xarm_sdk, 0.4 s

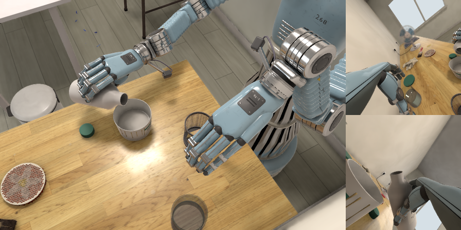R 733 -237 110, 65 -19 -74, 76 19 62, 71, tips 16 46 129, 24 133 128, 6 134 127, -11 131 122, -28 134 106. L 640 130 246, 0 0 -100, -100 7 0, 108, tips 16 -23 126, 25 -155 127, 7 -155 127, -11 -156 122, -28 -156 103. Camera 892 275 806, -34 -39 -86, -76 65 1
right.set_servo_cartesian([733.0, -236.6, 109.8, 139.9, 15.9, 91.3])
right.set_gripper_position(556)
right.move_thumb(16.5, 46.4, 129.4)
right.move_index(24.5, 133.1, 128.4)
right.move_middle(6.3, 134.0, 127.5)
right.move_ring(-11.4, 130.8, 122.2)
right.move_little(-27.6, 134.5, 106.4)
left.set_servo_cartesian([640.3, 130.1, 245.8, 179.8, -0.2, -94.0])
left.set_gripper_position(850)
left.move_thumb(16.1, -22.9, 126.3)
left.move_index(24.9, -155.2, 127.3)
left.move_middle(6.5, -155.1, 127.3)
left.move_ring(-11.4, -155.8, 122.4)
left.move_little(-28.0, -155.7, 103.1)

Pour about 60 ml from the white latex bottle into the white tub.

right.set_servo_cartesian([733.4, -237.7, 118.7, 134.2, 26.7, 89.2])
right.set_gripper_position(442)
right.move_thumb(16.1, 57.2, 129.5)
right.move_index(23.8, 121.6, 128.8)
right.move_middle(6.4, 127.4, 127.2)
right.move_ring(-11.3, 129.9, 122.3)
left.set_servo_cartesian([640.2, 130.3, 245.9, 179.8, -0.3, -93.9])
